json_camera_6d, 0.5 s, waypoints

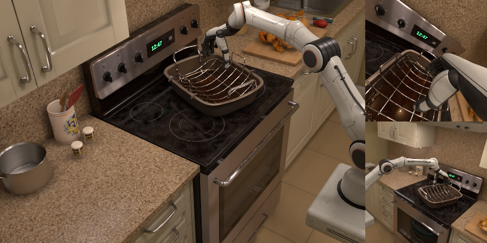R 148 -278 1948, 2 80 61, -60 -47 65, 117, tips 21 -3 176, 30 136 178, 6 136 178, -18 136 173, -39 136 151. Camera 1126, -5 -80 -59
{"arm": {"position": [0.148, -0.278, 1.948], "rotation": [-0.801, 0.377, -0.464, -0.598, -0.474, 0.647], "gripper": 0.117, "thumb": [0.021, -0.003, 0.176], "index": [0.030, 0.136, 0.178], "middle": [0.006, 0.136, 0.178], "ring": [-0.018, 0.136, 0.173], "little": [-0.039, 0.136, 0.151]}}

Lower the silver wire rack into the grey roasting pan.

{"arm": {"position": [0.192, -0.290, 1.857], "rotation": [-0.801, 0.377, -0.465, -0.598, -0.468, 0.651], "gripper": 0.117, "thumb": [0.021, -0.003, 0.176], "index": [0.030, 0.136, 0.178], "middle": [0.006, 0.136, 0.178], "ring": [-0.018, 0.136, 0.173], "little": [-0.039, 0.137, 0.151]}}
